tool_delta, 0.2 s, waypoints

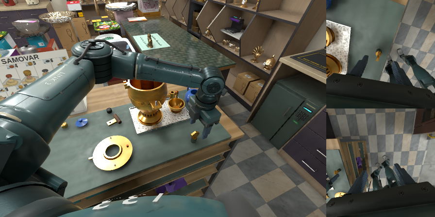R 386 231 85, 0 100 0, 53 0 -85, 72. L 130 435 346, 0 100 1, 41 1 -91, 65. Base. Head 23 44. Camera 542, 0 70 72, 100 0 0

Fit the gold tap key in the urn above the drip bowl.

R500500500 L498494521500500505463 B500500500
